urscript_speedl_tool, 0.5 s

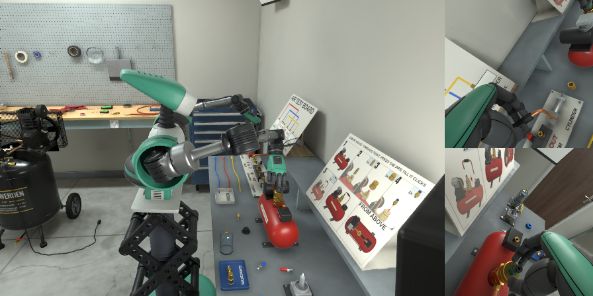R 239 592 1046, 0 100 0, -5 0 -100, 24, tips 15 27 124, 24 66 125, 7 66 126, -10 40 66, -21 39 59. L 170 516 1483, 1 100 0, -89 1 45, 8, tips 15 -35 123, 24 -58 125, 6 -58 125, -10 -43 56, -22 -42 51. Base. Camera 818, 0 37 93, 100 0 0

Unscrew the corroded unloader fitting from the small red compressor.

speedl(in_tool([0.000, 0.000, -0.001, 0.00, 0.00, 2.22]), a=5) # right
rq_move(192) # right
set_thumb([0.000, 0.000, 0.000]) # right
set_index([0.000, 0.000, 0.000]) # right
set_middle([0.000, 0.000, 0.000]) # right
set_ring([0.000, 0.000, 0.000]) # right
set_little([0.000, 0.000, 0.000]) # right
speedl(in_tool([0.000, 0.000, 0.000, 0.00, 0.00, 0.00]), a=5) # left
rq_move(255) # left
set_thumb([0.000, 0.000, 0.000]) # left
set_index([0.000, 0.000, 0.000]) # left
set_middle([0.000, 0.000, 0.000]) # left
set_ring([0.000, 0.000, 0.000]) # left
set_little([0.000, 0.000, 0.000]) # left
set_base([0.000, 0.000, 0.000])
